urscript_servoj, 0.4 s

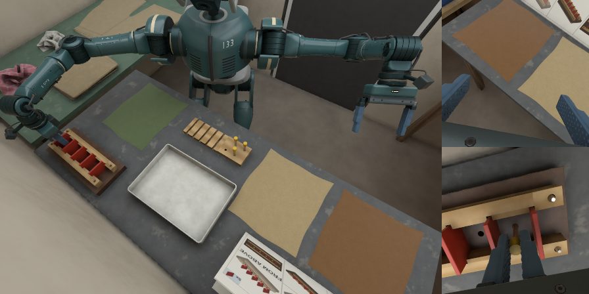R joints 105 73 -102 69 -87 94 -155, 456 -559 878, 0 0 -100, -48 -88 1, 13. L joints 132 97 -96 104 88 -84 7, 422 520 1050, 67 0 -74, 0 -100 0, 110. Torso joints 265. Base. Camera 815 136 1576, -49 -9 -87, -12 99 -4
servoj([1.8341, 1.2656, -1.7837, 1.2080, -1.5162, 1.6382, -2.7068]) # right
rq_move(224) # right
servoj([2.3070, 1.6879, -1.6817, 1.8179, 1.5419, -1.4614, 0.1291]) # left
rq_move(0) # left
set_torso([0.265])
set_base([0.000, 0.000, 0.0000])

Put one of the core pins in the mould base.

servoj([1.8182, 1.2673, -1.7861, 1.2103, -1.5144, 1.6198, -2.7059]) # right
rq_move(255) # right
